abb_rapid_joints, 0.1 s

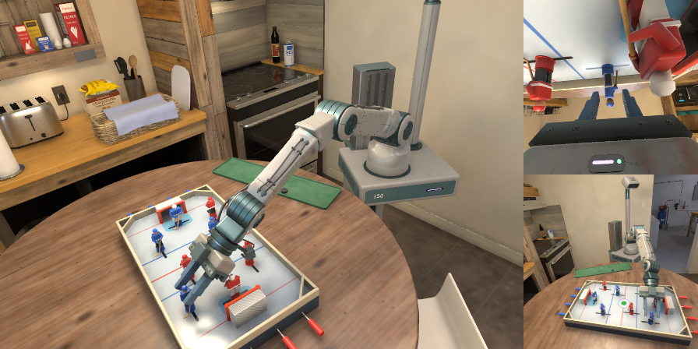R joints 48 61 -2 51 -27 19 34, 600 -672 1060, 39 -69 -61, 87 49 1, 42. Torso joints 590. Base. Camera 1147 -495 1677, -85 3 -52, 8 99 -8
MoveAbsJ [48.0,60.7,-1.8,51.3,-26.7,18.5,34.4], vmax, fine, tool0;
g_MoveTo 41.7;
Set_torso [589.9];
Set_base [0.0,0.0,0.0];

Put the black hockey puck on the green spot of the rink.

MoveAbsJ [48.0,60.2,-1.8,51.6,-26.7,18.4,34.3], vmax, fine, tool0;
